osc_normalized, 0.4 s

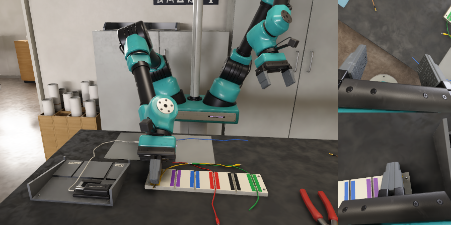R 900 -73 34, 77 3 -64, 3 -100 -1, 0. L 537 294 202, 54 28 -79, 46 -89 0, 94. Camera 1425 28 395, -93 -12 -34, -13 99 0

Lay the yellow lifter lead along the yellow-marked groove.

[0.267, 0.007, -0.038, -0.002, 0.024, 0.001, 1.00, 0.000, -0.001, 0.000, 0.000, 0.000, 0.000, -1.00]
